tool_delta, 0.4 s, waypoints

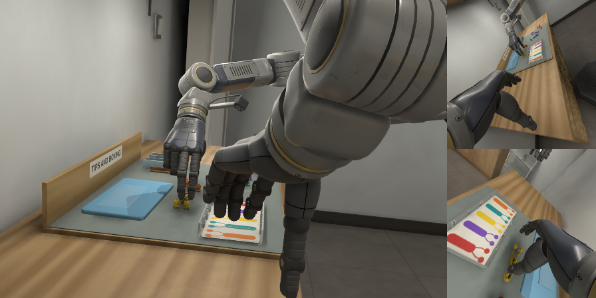R -48 256 831, 0 100 -3, -7 -3 -100, 85, tips 15 -3 124, 24 95 126, 6 99 125, -10 40 67, -21 39 60. L 52 168 383, -6 98 19, 30 20 -93, 96, tips 15 12 123, 21 -106 124, 4 -106 125, -13 -107 122, -28 -104 102. Base. Camera 313, 2 21 98, 100 -8 0

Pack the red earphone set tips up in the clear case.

R523449489500500520465t500518500i500481500m500481500r500500499l500500500 L500500500 B500500500
